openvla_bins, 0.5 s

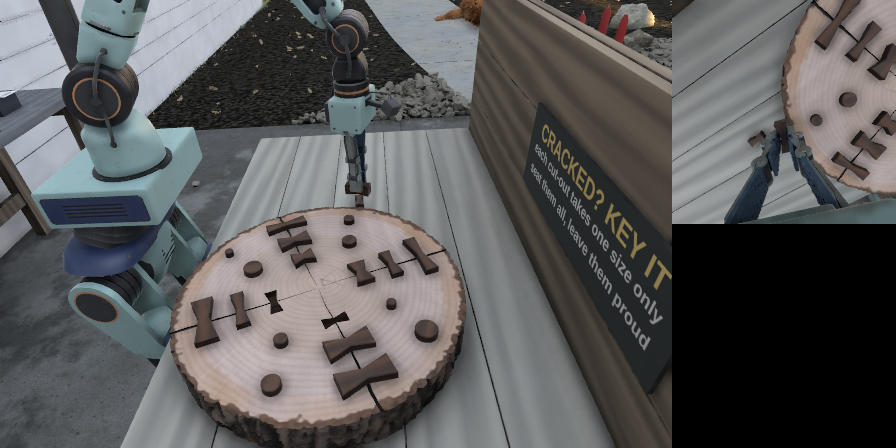R 45 -91 872, 9 80 59, -35 58 -74, 14. Base. Camera 574, -8 -80 -59

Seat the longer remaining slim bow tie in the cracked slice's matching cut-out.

76 169 56 134 187 172 0 128 128 128
